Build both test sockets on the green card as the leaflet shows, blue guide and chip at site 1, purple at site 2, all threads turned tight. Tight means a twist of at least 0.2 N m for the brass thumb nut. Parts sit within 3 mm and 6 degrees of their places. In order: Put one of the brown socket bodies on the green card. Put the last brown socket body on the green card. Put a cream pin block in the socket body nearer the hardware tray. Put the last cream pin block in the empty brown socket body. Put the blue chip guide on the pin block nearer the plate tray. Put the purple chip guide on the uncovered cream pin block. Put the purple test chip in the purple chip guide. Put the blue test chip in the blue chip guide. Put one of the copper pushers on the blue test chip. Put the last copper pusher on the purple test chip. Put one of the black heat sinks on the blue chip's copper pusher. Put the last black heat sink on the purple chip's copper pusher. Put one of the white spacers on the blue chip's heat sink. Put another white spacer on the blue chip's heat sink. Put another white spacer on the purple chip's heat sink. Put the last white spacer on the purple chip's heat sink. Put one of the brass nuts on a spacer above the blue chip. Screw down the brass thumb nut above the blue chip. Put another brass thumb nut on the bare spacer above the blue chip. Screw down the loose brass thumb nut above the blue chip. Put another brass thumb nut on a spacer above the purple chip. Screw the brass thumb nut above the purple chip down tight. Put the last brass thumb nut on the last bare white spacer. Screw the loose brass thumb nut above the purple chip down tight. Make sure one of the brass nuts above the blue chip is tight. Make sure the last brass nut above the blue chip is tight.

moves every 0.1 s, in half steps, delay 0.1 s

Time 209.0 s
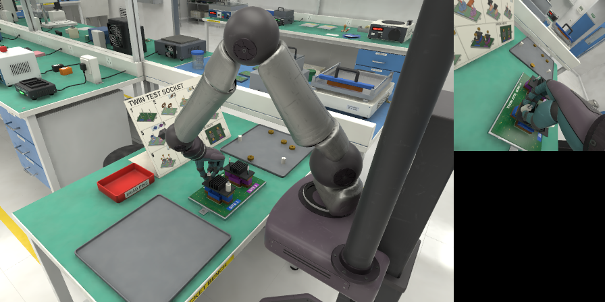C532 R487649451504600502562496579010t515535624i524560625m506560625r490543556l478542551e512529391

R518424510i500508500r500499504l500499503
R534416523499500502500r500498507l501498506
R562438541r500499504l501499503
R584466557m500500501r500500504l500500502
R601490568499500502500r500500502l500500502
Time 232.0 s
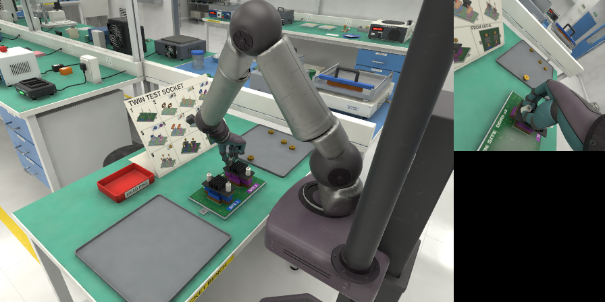C532 R505648473504600501562497578007t515534624i524557625m506557625r490542559l478541554e515527402

hold
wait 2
Rt500503499i500498499m500498499
R502496501t499500500i500499500m500499500
Rt500498500i500502500m500502500
R502492501t500496500i500505500m500505500
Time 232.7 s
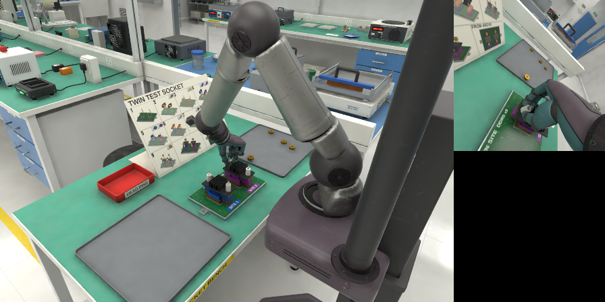C532 R505649473504600501562497578008t515534624i524557626m506557625r490543558l479542552e514528402

R504474499t500493500i500510500m500510500r500500502l500499502
R504452499r500498503l500498503
R504426499t500497500i500505500m500505500r500499503l501497503
R502412501i500501500m500501500r500497504l501498503
R502408501l500499503
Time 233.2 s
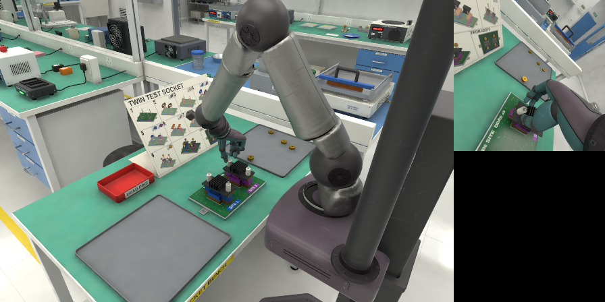C532 R505641472504600501562497579025t515527624i524567626m506567625r490541561l479539555e522522400

R502416501r500499503
R504442499r500500502
Rl500500502
Rr500500502
hold
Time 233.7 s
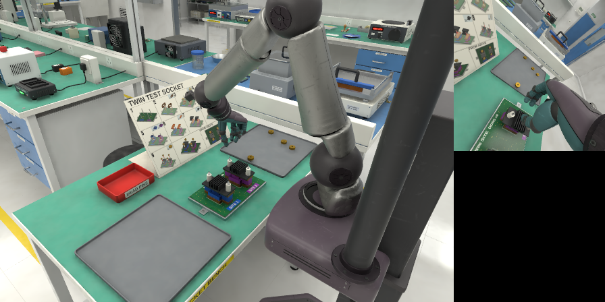C532 R505628472504600501562497578025t515527624i524567626m506567625r491540564l479538558e531518399

R502498501l500501501
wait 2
R502500501499498502500
R504504501497498501500
R505506504496496501500e502498511
R506510506494494500500e504498518
